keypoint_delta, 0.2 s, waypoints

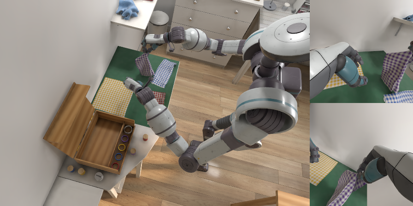R 34 1080 1005, -33 94 7, -91 -34 22, 0, tips 22 48 154, 30 65 155, 6 61 155. L -24 1181 813, 20 73 65, 95 1 -30, 46, tips 21 -25 153, 30 -91 155, 6 -91 154. Base. Camera 1328, 8 87 49, 100 -9 0

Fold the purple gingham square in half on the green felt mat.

R500480495498500500498500500t501511497i500493498m500496498 L499507489501486514510486511t500500500i500500500m500500500 B500500500
